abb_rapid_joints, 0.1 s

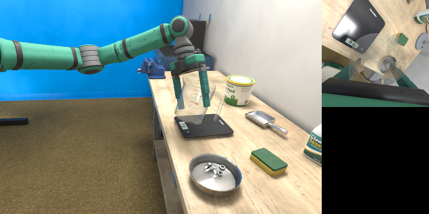R joints -49 75 63 80 -89 -94 120, 747 73 155, 13 -43 -89, 51 -75 43, 109. Camera 532 -536 454, 14 89 -44, 99 -14 3
MoveAbsJ [-49.2,75.0,63.3,80.1,-89.5,-94.4,119.7], vmax, fine, tool0;
g_MoveTo 109.5;

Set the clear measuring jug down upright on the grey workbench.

MoveAbsJ [-53.5,76.8,66.7,86.1,-80.7,-92.0,120.8], vmax, fine, tool0;
g_MoveTo 99.6;
